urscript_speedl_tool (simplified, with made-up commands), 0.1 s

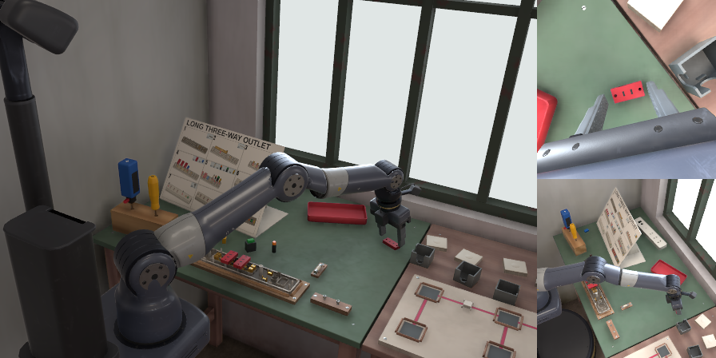R 383 850 1342, 22 96 16, 60 0 -80, 62. Base. Camera 882, 1 45 89, 100 -3 0

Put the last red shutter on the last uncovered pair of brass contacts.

speedl(in_tool([-0.010, 0.002, 0.031, 0.00, 0.00, 0.00]), a=5)
rq_move(121)
set_base([0.000, 0.000, 0.00])
